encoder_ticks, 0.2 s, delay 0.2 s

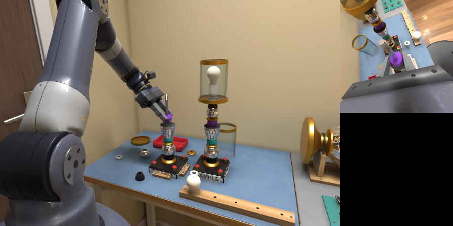R joints -20 42 77 -42 82 -55, 530 16 219, 1 -71 -70, -100 0 -1, 36. Torso joints 461. Base. Camera -122 -348 458, 84 45 -29, 46 -89 -4
1817,2525,2928,1566,2984,1421,36,461,0,0,2048

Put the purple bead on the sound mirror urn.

1816,2538,2936,1564,2968,1435,49,461,0,0,2048
